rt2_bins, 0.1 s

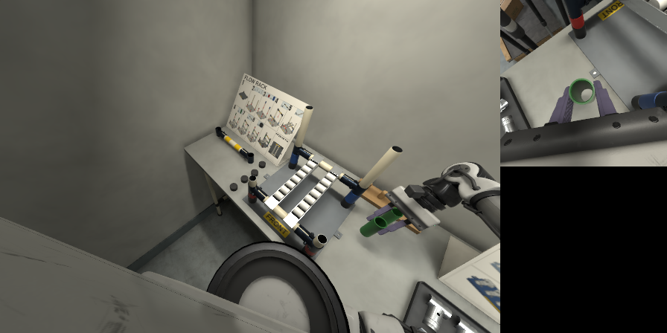R 534 -289 121, -35 50 -79, 82 57 0, 34. Base. Camera 243 23 621, 61 19 -77, 29 -96 0

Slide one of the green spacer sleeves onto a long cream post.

0 130 129 146 129 128 118 203 128 128 128
